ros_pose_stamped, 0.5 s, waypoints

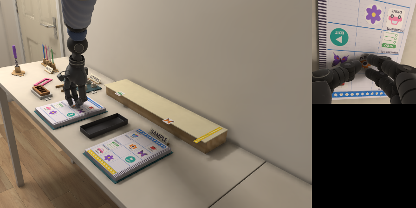R 707 11 -11, -4 17 -98, -22 96 18, 7, tips 0 -16 177, 15 14 179, -15 13 178. Camera 380 -1062 530, 51 74 -44, 84 -55 5
pose: {position: {x: 0.7071, y: 0.0107, z: -0.0115}, orientation: {x: 0.111, y: -0.990, z: -0.088, w: 0.010}}
gripper: {position: 0.0069}
thumb: {thumb_x: 0.0000, thumb_y: -0.0155, thumb_z: 0.1769}
index: {index_x: 0.0152, index_y: 0.0144, index_z: 0.1786}
middle: {middle_x: -0.0152, middle_y: 0.0134, middle_z: 0.1785}

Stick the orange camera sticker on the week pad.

pose: {position: {x: 0.7056, y: 0.0124, z: -0.0114}, orientation: {x: 0.073, y: -0.993, z: -0.089, w: 0.008}}
gripper: {position: 0.0078}
thumb: {thumb_x: 0.0000, thumb_y: -0.0164, thumb_z: 0.1769}
index: {index_x: 0.0152, index_y: 0.0149, index_z: 0.1779}
middle: {middle_x: -0.0152, middle_y: 0.0139, middle_z: 0.1787}
